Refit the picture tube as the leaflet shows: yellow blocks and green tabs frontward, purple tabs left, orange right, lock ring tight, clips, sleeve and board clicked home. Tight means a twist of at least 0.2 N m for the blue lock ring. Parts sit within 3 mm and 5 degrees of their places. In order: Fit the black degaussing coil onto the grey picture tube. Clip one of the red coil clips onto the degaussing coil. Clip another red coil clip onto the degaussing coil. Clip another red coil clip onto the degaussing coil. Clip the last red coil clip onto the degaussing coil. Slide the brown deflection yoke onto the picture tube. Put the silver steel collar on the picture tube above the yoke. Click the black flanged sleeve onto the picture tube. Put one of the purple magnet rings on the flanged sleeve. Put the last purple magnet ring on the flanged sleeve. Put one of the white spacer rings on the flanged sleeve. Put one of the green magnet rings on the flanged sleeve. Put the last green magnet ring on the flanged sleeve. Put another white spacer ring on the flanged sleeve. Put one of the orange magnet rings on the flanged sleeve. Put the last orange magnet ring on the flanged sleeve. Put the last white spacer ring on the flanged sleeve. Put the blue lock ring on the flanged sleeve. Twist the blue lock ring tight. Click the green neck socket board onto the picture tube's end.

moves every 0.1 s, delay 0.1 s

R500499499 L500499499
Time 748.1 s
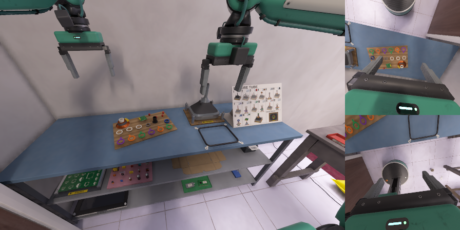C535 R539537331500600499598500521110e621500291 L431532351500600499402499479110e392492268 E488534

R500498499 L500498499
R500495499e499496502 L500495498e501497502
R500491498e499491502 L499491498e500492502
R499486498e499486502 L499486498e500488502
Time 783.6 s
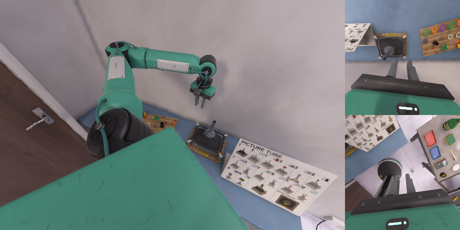C547 R624579216500600500566500425018e620532123 L536609364503600503422500562026e444548377 E559547

L484545530502494499500
L484545530502493499500
L483544529502493499500
L483544529502493498500
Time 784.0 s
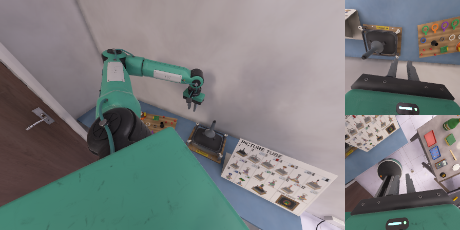C547 R624579216500600500566500425018e620532123 L529631379503600506416500554026e436555375 E559547

L484544529502494498500
L484544529502494499500
L484545529502493499500
L485544529502493499500
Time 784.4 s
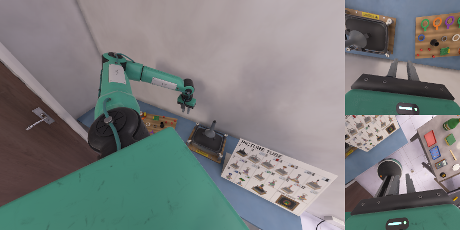C547 R624579216500600500566500425018e620532123 L522650391504600509411500545026e435558374 E559547

L484545530502493499500
L484544529502494499500
L484544529502494499500
L485544529502493499500
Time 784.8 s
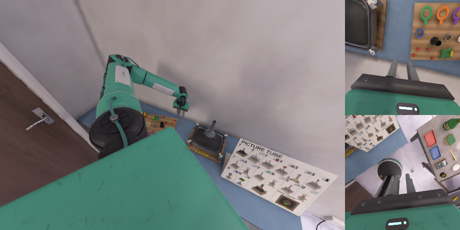C547 R624579216500600500566500425018e620532123 L516667402504599511407500538026e438560375 E559547

L484544529502493499500
L484544529502494499500
L484544529502494499500
L487539524502494499500
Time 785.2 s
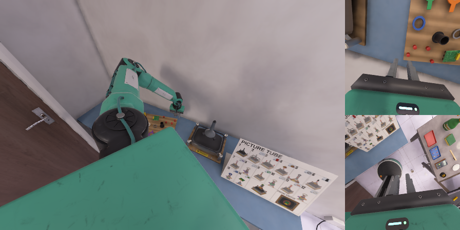C547 R624579216500600500566500425018e620532123 L509687415504599513404500529026e447565378 E559547

L491533517502496499500
L495525509
L498517503501499500500
L500508500
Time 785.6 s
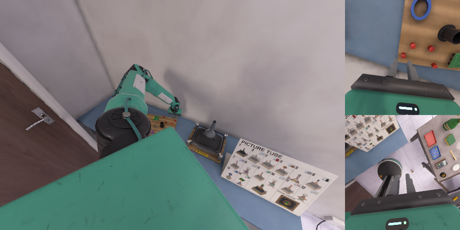C547 R624579216500600500566500425018e620532123 L506701421504599515403500524026e456574379 E559547

hold
hold
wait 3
R500500497 L500498498
hold
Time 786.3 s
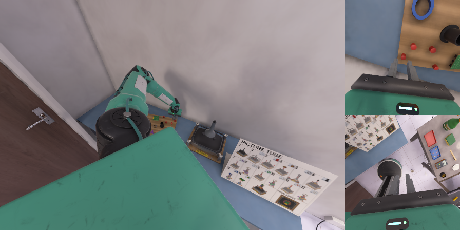C547 R624579216500600500566500425018e620532123 L506702422504599515403500524026e457574379 E559547

L500498499
hold
hold
hold
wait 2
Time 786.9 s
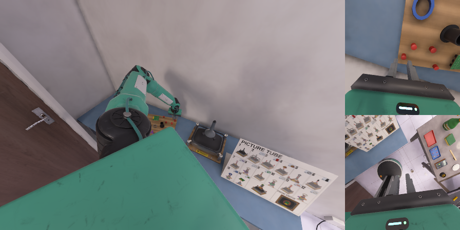C547 R625579216500600500566500425018e620533123 L506702422504599515403500524026e457574379 E559547

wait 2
L498501496
L496504494
L497509495
L499512497
L500510499
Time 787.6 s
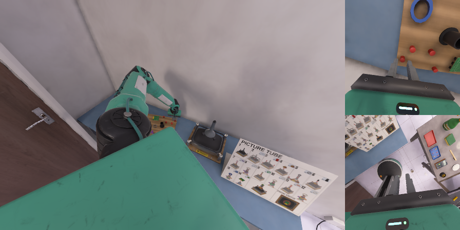C547 R625579216500600500566500425018e620533123 L505704420504599515403500524026e457575379 E559547

L499506499
hold
hold
L500499499500500500474
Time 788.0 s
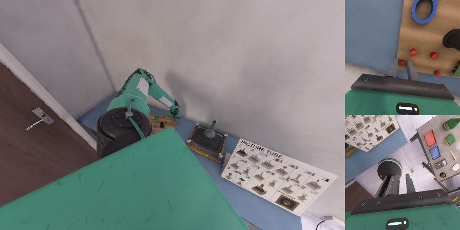C547 R625579216500600500566500425018e620533123 L505707420504599515403500524026e459577378 E559547

L500499499
hold
hold
hold
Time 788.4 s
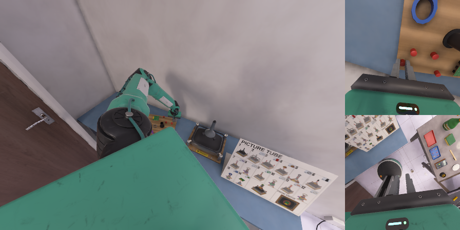C547 R625579216500600500566500425018e620533123 L505707420504599515403500524015e459577378 E559547

hold
L499492499
L499484499
L500470499
L501458497
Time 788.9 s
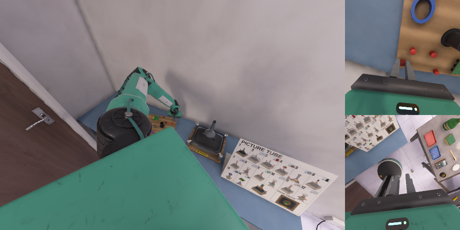C547 R624579216500600500566500425018e620533123 L505703420504599515403500524015e455573378 E559547

L508451494500502500500
L517450490500503500500
L530457484500505500500
L540466479500507500500e508490503
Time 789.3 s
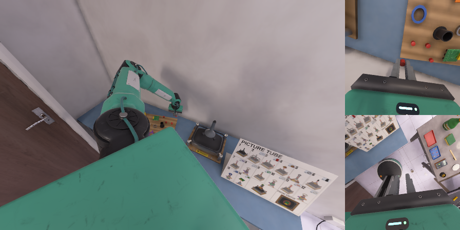C547 R625579216500600500566500425018e620533123 L509686418504599516404500526015e448567378 E559547

R500500499 L547476477500509500500e523494506
L549482476500510500500
L549486475500509500500
L549486473500509500500
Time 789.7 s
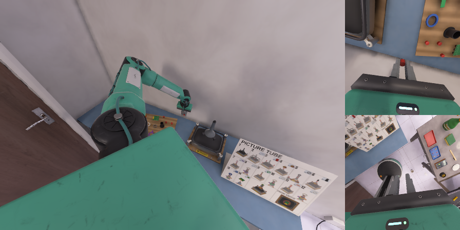C547 R625579216500600500566500425018e620533123 L527675410506599515407500538015e453564379 E559547

L548486474500509500500
L550485474500510500500
L549486474500510500500e540497502
L550485474500510500500
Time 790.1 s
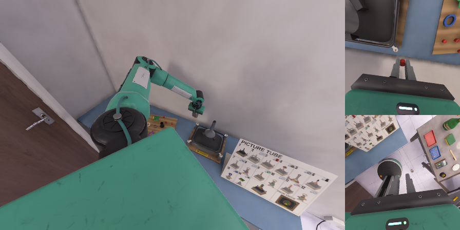C547 R624579216500600500566500425018e620533123 L548670399508599514413500550015e466564381 E559547

L549486474500509500500
L548486475500509500500
L548486475500509500500
L548486474500509500500
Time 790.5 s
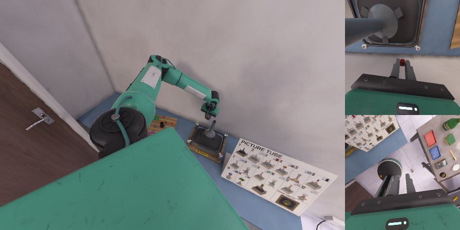C547 R624579216500600500566500425018e619533123 L571663388510599513422500563015e487563380 E559547

L549486474500509499500e544498491
L549488475500509499500e547497488
L547495476500509500500e547502485
L544505477500509500500e545511483
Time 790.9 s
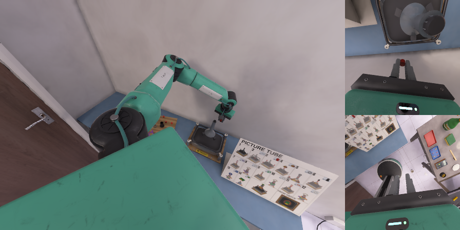C547 R624578216500600500566500425018e619532123 L590659379511599511430500571015e500561377 E559547

L531524483500507500500
L521538489500504499500
L510545495
L502544498
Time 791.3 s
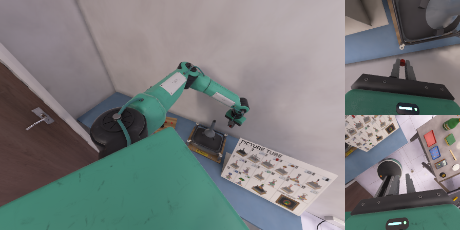C547 R624579216500600500566500425018e619532123 L604667372512599510437500578015e515568371 E559547

L498533500
L498520500
L498508500
L498502500
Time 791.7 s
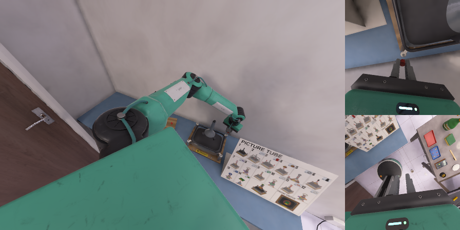C547 R624579216500600500566500425018e619532123 L605682371512599510437500578015e519577367 E559547

hold
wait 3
L498499501
hold
hold
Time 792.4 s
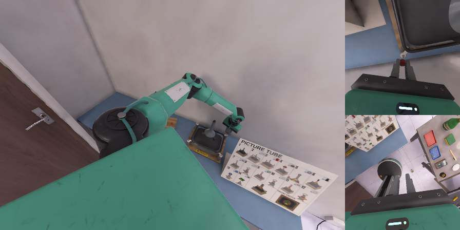C547 R624579216500600500566500425018e619532123 L605683371512599510437500578015e519578367 E559547

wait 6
L498501498
L497503497500500501500
L496505498
L497505499
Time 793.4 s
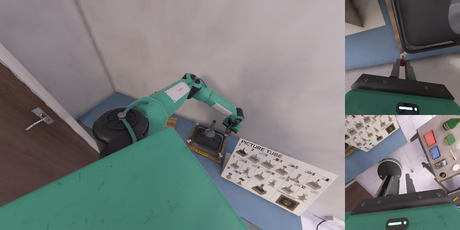C547 R624579216500600500566500425018e619532123 L605684371512599510437500578015e519578367 E559547

L498505499
L499504499
L499503499
L499503499
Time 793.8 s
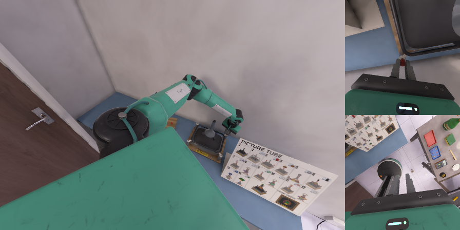C547 R624579216500600500566500425018e619532123 L604686371511599510437499578015e520580367 E559547

hold
hold
L499499500
hold
L499500500
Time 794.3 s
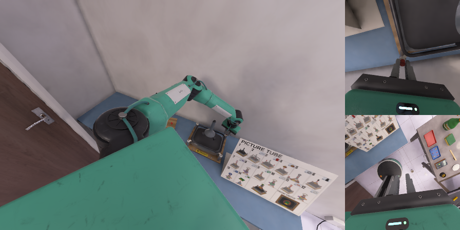C547 R624579216500600500566500425018e619532123 L604687371511599510437499578015e520580366 E559547

L499502500
L499505500
L499507500
L499507499
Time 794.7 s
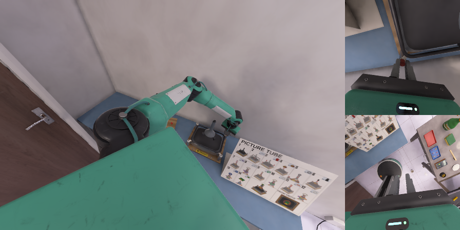C547 R624579216500600500566500425018e619533123 L604689371511599510437499578015e521582366 E559547

L499510500
L498512500
L499512500
hold
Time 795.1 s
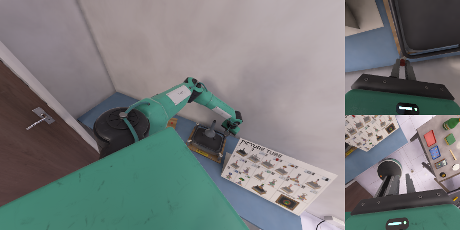C547 R625579216500600500566500425018e620533124 L605689372512599510437499578015e522582366 E559547

hold
L498508500
L498504500
L498500500
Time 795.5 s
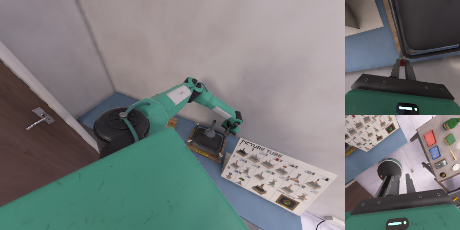C547 R625579216500600500566500425018e620533124 L605689371512599510437499578015e522582366 E559547

L499496500
hold
hold
hold
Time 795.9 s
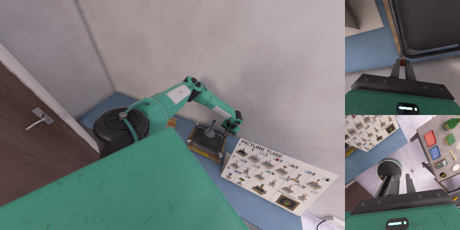C547 R624579216500600500566500425018e619532123 L604689371511599510437499578015e520581366 E559547

hold
hold
L499495500500500500511
hold
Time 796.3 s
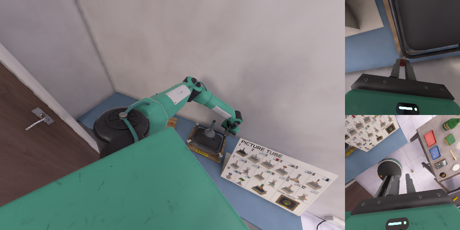C547 R624579216500600500566500425018e619532123 L604689371511599510437500578015e520582366 E559547

hold
hold
L498498499
L499492499
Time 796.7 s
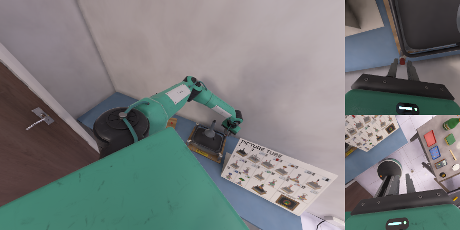C547 R624579216500600500566500425018e619533123 L604688371511599510437500578026e520581366 E559547

L499479500
L498465500e497478507
L498454500
L498447499
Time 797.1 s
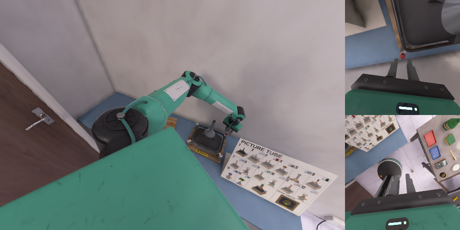C547 R624579216500600500566500425018e619533123 L604678371511599510437499578026e518576368 E559547

L494448501
L487450504500498500500
L474463509500496500500
L462479514500494500500
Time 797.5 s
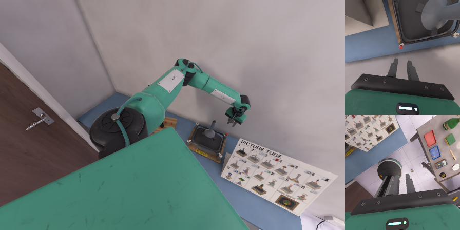C547 R624579216500600500566500425018e619533123 L601657372512599511436499577026e511564373 E559547

L453496518500492500500
L449507520500491500500
L449513520499491500500
L450514520499491500500e462501507
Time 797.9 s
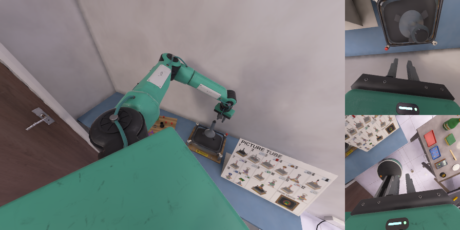C547 R624579216500600500566500425018e619533123 L582656379511599512427500569026e495560379 E559547

L449514520500491500500
L448514519500491501500
L448514519500491501500
L449514519500491500500
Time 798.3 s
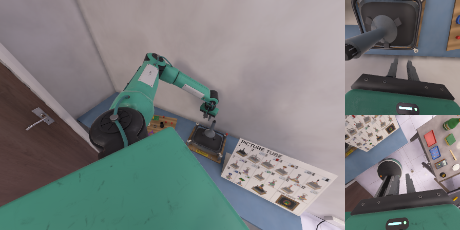C547 R624579216500600500566500425018e619533123 L561662388509599513419500559026e477560381 E559547

L449514519500492500500
L450514519500492500500
L448514520500491500500
L450513519500491500500e468499495
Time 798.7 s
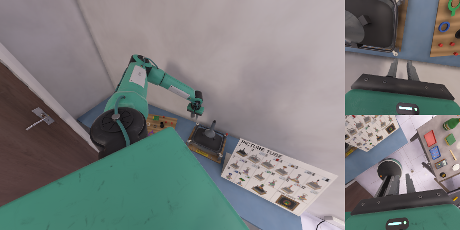C547 R624579216500600500566500425018e620533123 L540669396507599513412500548026e460562381 E559547

L449513519501491500500e470499494
L450514519501491500500e471501493
L451515518500491500500e474501493
L450517519500491500500
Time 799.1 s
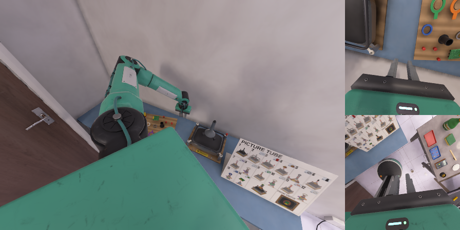C547 R624579216500600500566500425018e620533123 L516676405505599515406500535026e443562377 E559547

L455522517500492500500
L460532515500493500500
L472539511500495500500
L482543506
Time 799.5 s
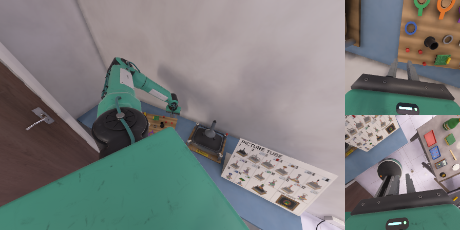C547 R625579216500600500566500425018e620533123 L501686411504599515403500526026e440564376 E559547

L492536502501499500500
L497525500
L500512499
hold
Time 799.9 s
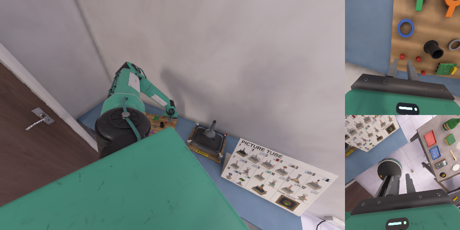C547 R624579216500600500566500425018e620533123 L497700412504599515403500524026e447569377 E559547

L499499498
hold
hold
hold
hold
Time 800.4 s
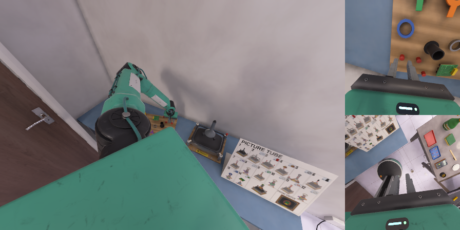C547 R625579216500600500566500425018e620533123 L497700412504599515403500524026e448570377 E559547

L501499498
hold
hold
hold
L501503499
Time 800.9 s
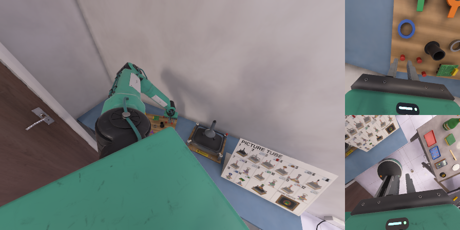C547 R624579216500600500566500425018e620533123 L498701412504599515403500524026e448570378 E559547

L501507498
L501511498
L500513500
L500510499
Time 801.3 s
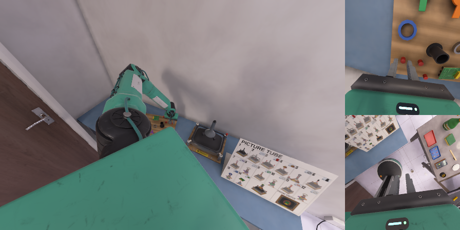C547 R625579216500600500566500425018e620533123 L498704412504599515403500524026e450572378 E559547

L500505499
L500501499
hold
hold
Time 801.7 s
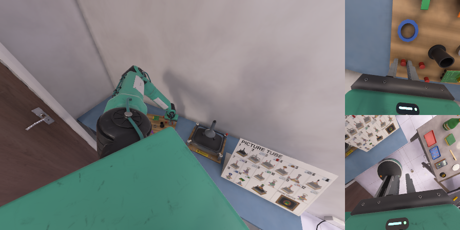C547 R624579216500600500566500425018e620533123 L498707412504599515403500524026e453574378 E559547

L499499499500500500474
hold
hold
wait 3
L500493499
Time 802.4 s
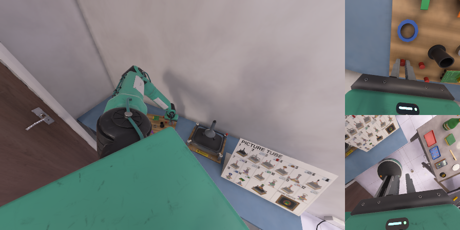C547 R624579216500600500566500425018e620533123 L498707412504599515403500524015e453574378 E559547

L502486498
L511478496500498500500
L521475494500497500500
L535476490500495500500
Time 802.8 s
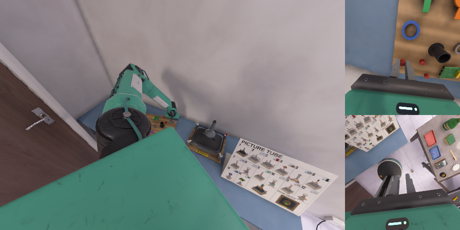C547 R625579216500600500566500425018e620533123 L503700411503599515402500522015e450571378 E559547

L544478488500494500500
L550478487500493500500
L550479487500493501500
L550478486500493500500
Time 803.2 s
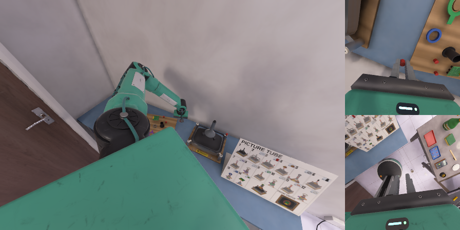C547 R625579216500600500566500425018e620533123 L520692407502599516401500514015e456570379 E559547

L548479486500493500500
L549478486500493500500
L546480487500494501500
L540484490500495500500
